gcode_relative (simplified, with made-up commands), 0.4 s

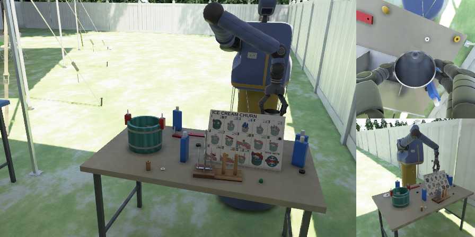R 568 143 243, 0 0 -100, -34 94 0, 86, tips 0 -57 177, 15 52 178, -15 52 178. Base. Camera 2351 190 822, -88 -32 -35, -34 94 1

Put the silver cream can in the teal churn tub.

G91 G1 X0.1 Y-0.5 Z34.5 A0.0 B0.0 C0.0 S71.5
